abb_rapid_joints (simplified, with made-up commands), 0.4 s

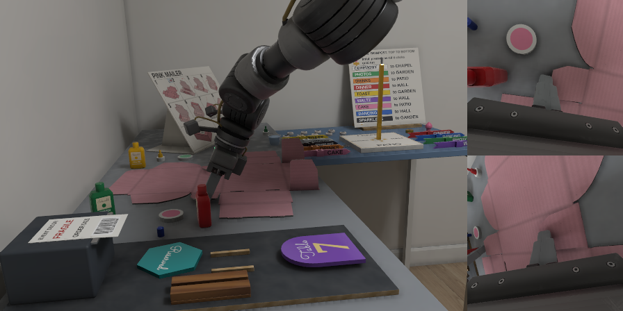R joints 44 6 -59 32 -35 -6 76, 633 -62 26, 34 51 -79, 20 -86 -47, 0. L joints 38 20 -70 68 -30 -54 106, 574 187 20, 43 9 -90, 23 -97 2, 0. Torso joints 945. Base. Camera 298 918 305, 27 -93 -25, -96 -27 -5
T_ROB_R: MoveAbsJ [44.5,5.9,-58.9,31.7,-35.1,-5.9,75.9], v10, fine, tool0;
T_ROB_R: g_MoveTo 0.0;
T_ROB_L: MoveAbsJ [38.2,20.3,-69.9,67.5,-29.7,-53.9,105.7], v10, fine, tool0;
T_ROB_L: g_MoveTo 0.0;
Set_torso [944.9];
Set_base [0.0,0.0,0.0];

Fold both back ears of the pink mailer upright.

T_ROB_R: MoveAbsJ [44.8,5.2,-59.2,29.6,-35.0,-4.7,75.3], v30, fine, tool0;
T_ROB_R: g_MoveTo 0.5;
T_ROB_L: MoveAbsJ [37.8,23.1,-67.2,74.0,-31.0,-49.5,109.2], v100, fine, tool0;
